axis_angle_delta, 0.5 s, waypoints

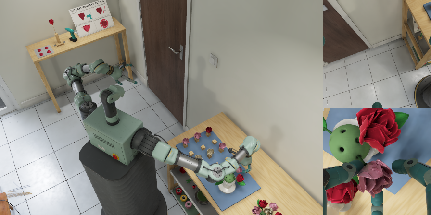R 368 -627 175, -16 7 -99, 89 -43 -17, 45, tips 0 -30 147, 27 16 146, -27 16 146. L 419 221 493, 65 -32 -69, -33 -94 13, 142, tips 0 82 147, 71 -41 147, -71 -41 147. Base. Camera -583 -760 1708, 54 39 -74, 56 -83 -4

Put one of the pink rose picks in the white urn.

right position: -0.1 0.0 -0.5; rotation: 0.99 0.03 -0.14 0.1; gripper: 5.7; thumb: 0.0 -0.8 0.0; index: 0.6 0.3 0.0; middle: -0.6 0.3 0.0
left position: 0.0 0.0 0.0; rotation: 0.13 -0.99 0.11 0.1
base: 0.0 0.0 0.0
